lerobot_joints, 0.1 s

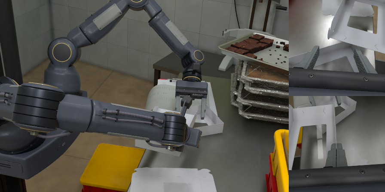R joints 30 56 46 82 -6 48 97, 568 -61 97, 7 79 -61, 100 -9 0, 0. L joints 16 46 5 85 39 55 60, 558 125 71, 12 -81 -58, -99 -15 -1, 75. Torso joints 529. Camera 665 -961 708, -21 86 -47, 97 26 3
{"right_j1.pos": 29.9, "right_j2.pos": 56.1, "right_j3.pos": 46.1, "right_j4.pos": 82.0, "right_j5.pos": -6.5, "right_j6.pos": 48.0, "right_j7.pos": 97.4, "right_grip.pos": 0, "left_j1.pos": 15.6, "left_j2.pos": 46.4, "left_j3.pos": 5.5, "left_j4.pos": 85.2, "left_j5.pos": 39.0, "left_j6.pos": 54.9, "left_j7.pos": 60.3, "left_grip.pos": 68, "t1.pos": 529.5}

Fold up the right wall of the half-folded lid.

{"right_j1.pos": 29.9, "right_j2.pos": 56.1, "right_j3.pos": 46.1, "right_j4.pos": 81.9, "right_j5.pos": -6.5, "right_j6.pos": 48.0, "right_j7.pos": 97.4, "right_grip.pos": 0, "left_j1.pos": 13.6, "left_j2.pos": 45.1, "left_j3.pos": 5.8, "left_j4.pos": 86.6, "left_j5.pos": 39.4, "left_j6.pos": 53.5, "left_j7.pos": 61.9, "left_grip.pos": 68, "t1.pos": 529.5}
